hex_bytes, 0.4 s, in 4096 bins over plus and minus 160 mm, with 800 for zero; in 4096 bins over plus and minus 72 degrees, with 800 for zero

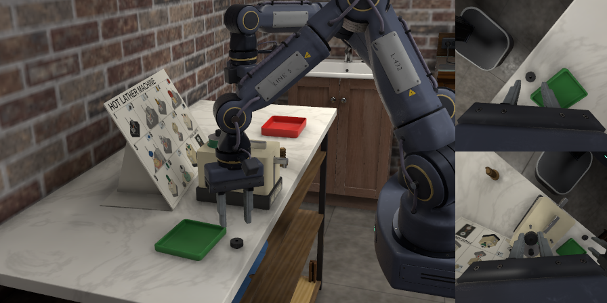R 33 341 1228, 1 100 -1, 37 -1 -93, 25. L 2 487 940, 1 100 -1, -96 0 -27, 42. Base. Camera 555, -1 34 94, 100 3 0

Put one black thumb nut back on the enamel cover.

8017FF7FB800800800D278027F68667FB7F87FD9F5800800800
